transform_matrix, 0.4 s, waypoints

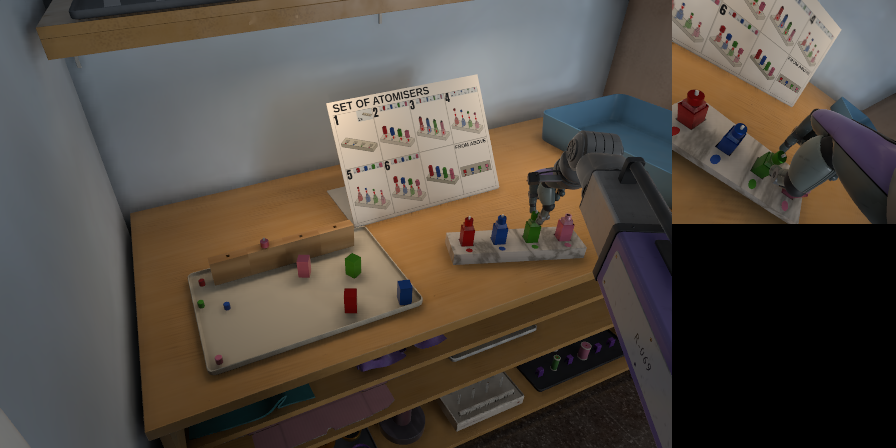R 525 -510 896, 1 -2 -100, 77 -64 2, 5, tips 15 30 122, 16 67 123, 7 33 71, -7 29 65, -17 31 57. Base. Camera 170 331 1466, 63 -52 -57, -66 -75 -5
matrix: 0.642 0.766 0.011 0.525 0.766 -0.642 -0.021 -0.510 -0.009 0.022 -1.000 0.896; gripper: 0.005; thumb: 0.015 0.030 0.122; index: 0.016 0.067 0.123; middle: 0.007 0.033 0.071; ring: -0.007 0.029 0.065; little: -0.017 0.031 0.057
base: 0.000 0.000 0.000

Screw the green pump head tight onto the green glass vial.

matrix: 0.642 0.766 0.004 0.526 0.766 -0.642 -0.004 -0.509 0.000 0.005 -1.000 0.897; gripper: 0.011; thumb: 0.015 0.027 0.122; index: 0.015 0.068 0.123; middle: 0.006 0.036 0.083; ring: -0.009 0.031 0.076; little: -0.018 0.033 0.067
